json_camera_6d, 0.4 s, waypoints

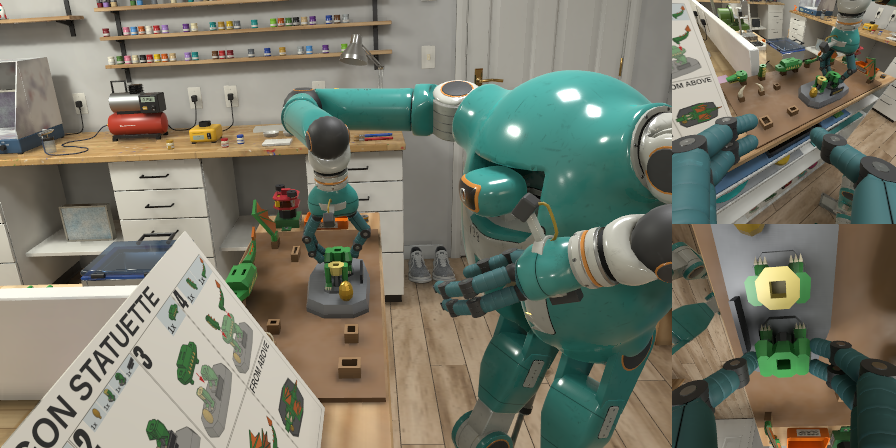R 3 52 1033, 7 84 54, -100 4 7, 46, tips 0 -32 145, 12 32 146, -12 30 146. L 154 72 662, -67 23 71, 62 -35 70, 50, tips 0 34 146, 12 -33 147, -12 -33 147. Base. Camera 1372, -5 -93 -36
{"right": {"position": [0.003, 0.052, 1.033], "rotation": [-0.037, 0.541, -0.840, -0.997, 0.040, 0.070], "gripper": 0.046, "thumb": [0.000, -0.032, 0.145], "index": [0.012, 0.032, 0.146], "middle": [-0.012, 0.030, 0.146]}, "left": {"position": [0.154, 0.072, 0.662], "rotation": [-0.411, -0.907, -0.091, 0.620, -0.351, 0.702], "gripper": 0.050, "thumb": [0.000, 0.034, 0.146], "index": [0.012, -0.033, 0.147], "middle": [-0.012, -0.033, 0.147]}, "base": [0.000, 0.000, 0.000]}

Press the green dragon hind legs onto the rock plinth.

{"right": {"position": [0.003, 0.052, 1.032], "rotation": [-0.037, 0.541, -0.840, -0.997, 0.040, 0.069], "gripper": 0.046, "thumb": [0.000, -0.033, 0.145], "index": [0.012, 0.033, 0.146], "middle": [-0.012, 0.032, 0.146]}, "left": {"position": [0.155, 0.071, 0.662], "rotation": [-0.410, -0.908, -0.090, 0.620, -0.350, 0.702], "gripper": 0.050, "thumb": [0.000, 0.034, 0.146], "index": [0.012, -0.033, 0.147], "middle": [-0.012, -0.033, 0.147]}, "base": [0.000, 0.000, 0.000]}
